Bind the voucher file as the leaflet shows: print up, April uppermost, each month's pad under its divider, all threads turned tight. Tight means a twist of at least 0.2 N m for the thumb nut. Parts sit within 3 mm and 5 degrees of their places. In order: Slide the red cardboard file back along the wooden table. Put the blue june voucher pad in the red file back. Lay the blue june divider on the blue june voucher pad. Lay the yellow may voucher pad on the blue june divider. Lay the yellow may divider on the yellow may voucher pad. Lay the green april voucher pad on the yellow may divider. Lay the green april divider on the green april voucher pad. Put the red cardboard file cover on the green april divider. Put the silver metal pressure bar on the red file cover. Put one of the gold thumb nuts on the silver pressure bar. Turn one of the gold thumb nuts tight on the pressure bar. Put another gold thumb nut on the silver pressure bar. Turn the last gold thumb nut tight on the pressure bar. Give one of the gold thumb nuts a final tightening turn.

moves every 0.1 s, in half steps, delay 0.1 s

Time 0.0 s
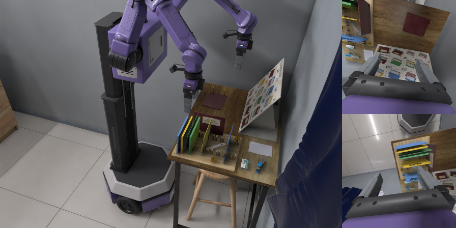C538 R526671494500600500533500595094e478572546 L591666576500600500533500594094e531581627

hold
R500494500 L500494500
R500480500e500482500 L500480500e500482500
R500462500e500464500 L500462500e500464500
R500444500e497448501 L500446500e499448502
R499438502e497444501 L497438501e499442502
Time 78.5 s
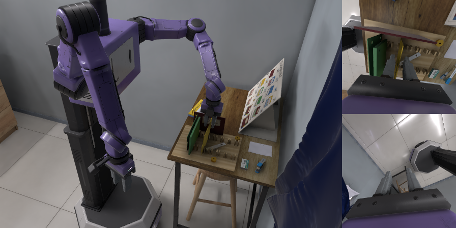C538 R465698411500600500423500564040e445563431 L552719519498600500594502467024e534629592

hold
hold
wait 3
L500480500
L500458500
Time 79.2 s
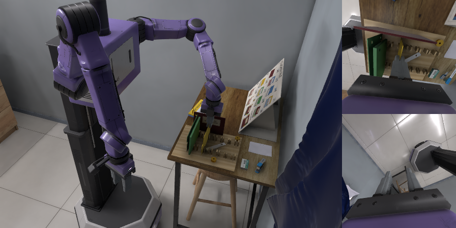C538 R464698411500600500423500564040e445563431 L552719519498600500594502467001e534629592

L500426500
L500400500
L500374500
L501358503500502500500
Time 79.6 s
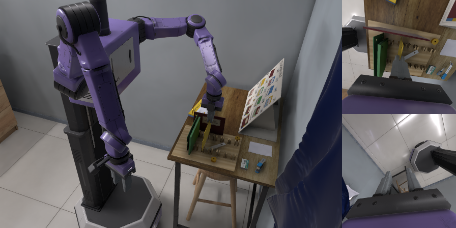C538 R465698411500600500423500564040e445563431 L552712519498600500594502467001e534624595

L517360518498514495500
L538374536496530486500
L563408561492548477500
L580444579488564471500
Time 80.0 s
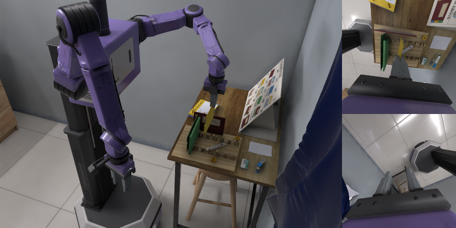C538 R464698410500600500423500564040e445563431 L555688521501600499592498461001e531614600

L586470593488572467500
L584484599491576461500
L575492603495578459500
L565496604498578456500
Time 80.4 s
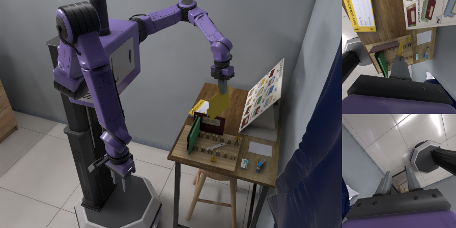C538 R465698411500600500423500564040e445563431 L568681535516598489570481431001e524612615

L554502603504576454500
L543506602507574452500
L531512600513572450500
L521516597516572449500
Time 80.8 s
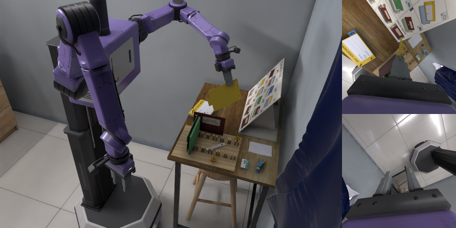C538 R464698411500600500423500564040e445563431 L577681549531593479534469411001e512618631

L512522592518570449500
L503528588519568447500
L493532582522566446500
L482538577525564443500
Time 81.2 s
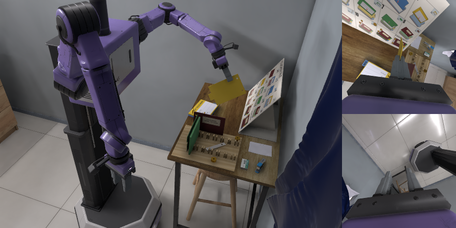C538 R465698411500600500423500564040e445563431 L580684566548582470482475405001e496626642

L476542571528560443500
L469546563531558442500
L462550555533554438500
L454554544535552437500
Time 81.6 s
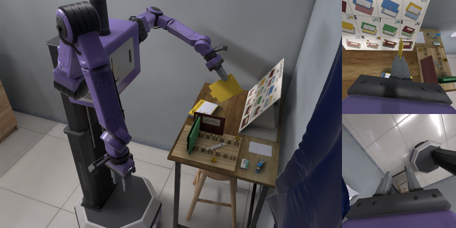C538 R465698411500600500423500564040e445563431 L577690578560570462446501416001e479633648

L447556535536548436500
L443558531537546434500
L438560519538542432500
L433562507538538432500
